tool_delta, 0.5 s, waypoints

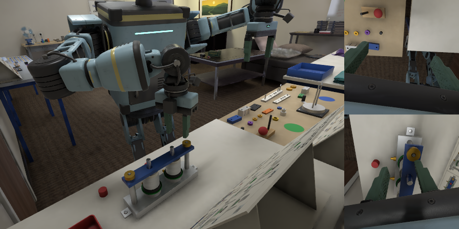R 3 303 498, 0 100 0, 86 0 -50, 45. L 326 149 781, 0 100 0, -86 0 -51, 110. Base. Camera 462, -2 45 90, 100 4 0

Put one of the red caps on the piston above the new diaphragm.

R486461513501500399500 L500500500 B500500500
